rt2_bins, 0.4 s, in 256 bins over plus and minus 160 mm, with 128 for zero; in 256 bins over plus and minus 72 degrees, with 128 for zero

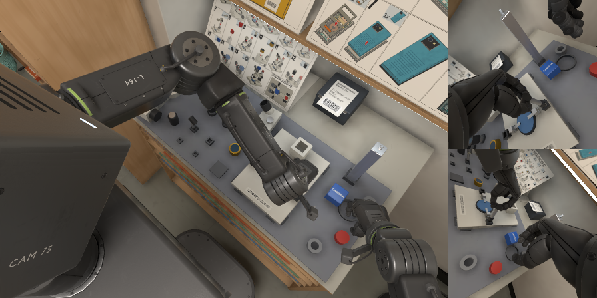R 422 -233 169, 0 0 -100, 76 65 0, 23, tips 12 22 104, 18 58 105, 3 58 105, -10 58 102, -23 60 92. L 432 -91 124, -6 1 -100, -100 1 6, 12, tips 13 -25 104, 20 -49 105, 6 -51 105, -9 -35 47, -18 -36 43. Base. Camera 144 -141 883, 28 32 -91, 68 -73 -5

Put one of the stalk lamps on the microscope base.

0 128 128 128 128 128 128 180 128 128 128 128 128 128 128 128 128 128 128 128 128 128 128 128 128 128 128 128 128 255 128 128 128 128 128 128 128 128 128 128 128 128 128 128 128 128 128 128
